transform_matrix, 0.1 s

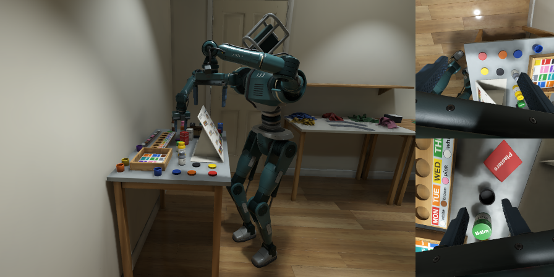R 480 -269 911, -1 -16 -99, -100 6 0, 53. L 533 269 1160, 0 1 -100, 71 -71 0, 110. Base. Camera 949 1125 1299, -41 -86 -29, -90 43 2
right matrix: -0.058 -0.998 -0.008 0.480 -0.985 0.059 -0.163 -0.269 0.163 -0.002 -0.987 0.911; gripper: 0.053
left matrix: 0.709 0.705 0.002 0.533 0.705 -0.709 0.007 0.269 0.006 -0.003 -1.000 1.160; gripper: 0.110
base: 0.000 0.000 0.000

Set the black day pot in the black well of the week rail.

right matrix: -0.191 -0.981 -0.030 0.480 -0.968 0.193 -0.160 -0.270 0.163 -0.002 -0.987 0.893
